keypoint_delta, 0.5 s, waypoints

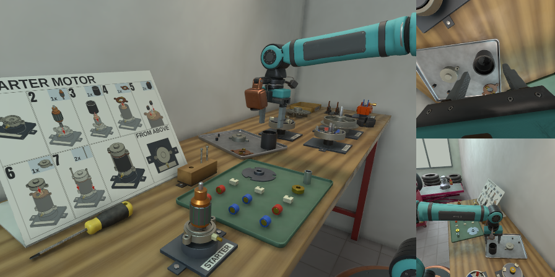R 230 238 1005, 0 100 -1, 63 -1 -78, 72. Camera 339, 1 29 96, 100 -3 0

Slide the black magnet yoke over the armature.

R500553503500500501500501500
